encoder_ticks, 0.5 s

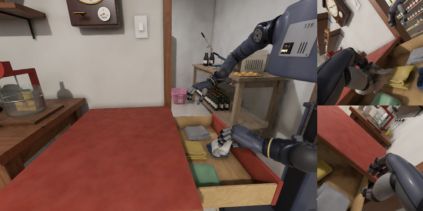R joints -12 69 -32 137 -13 -49 74, 404 -250 883, 34 4 -94, 93 13 34, 39, tips 15 20 124, 21 74 125, 4 74 125, -13 75 122, -27 77 109. L joints -22 34 -20 115 -72 22 91, 371 88 833, 43 -54 -73, -45 57 -68, 6, tips 18 -35 125, 20 -57 127, 4 -56 126, -13 -49 121, -28 -50 110. Torso joints 733. Base. Camera 625 548 1161, -1 -94 -35, -100 2 -3
1917,2831,1684,3603,1903,1492,2894,39,15,20,124,21,74,125,4,74,125,-13,75,122,-27,77,109,1803,2440,1822,3354,1225,2293,3080,6,18,-35,125,20,-57,127,4,-56,126,-13,-49,121,-28,-50,110,733,0,0,2048

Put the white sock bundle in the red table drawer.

1917,2831,1684,3603,1903,1492,2894,40,15,19,124,21,74,125,4,74,125,-13,74,122,-27,77,109,1881,2474,1776,3311,1257,2439,3065,0,17,-59,116,20,-41,121,5,-49,123,-12,-47,120,-28,-51,110,733,0,0,2048
